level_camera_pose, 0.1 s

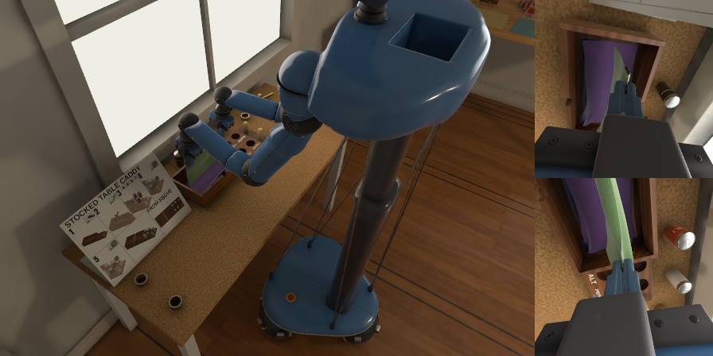R -193 1105 1263, -13 99 10, -82 -16 54, 2. L -305 1104 1093, -14 99 8, -82 -16 54, 2. Base. Camera 2050, 1 74 67, 100 -1 0
R452776566487599510418484554002 L424776523486599508418484554002 B500500500

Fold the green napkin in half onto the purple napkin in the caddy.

R447779569485598511418481554000 L419779526484598510418481554000
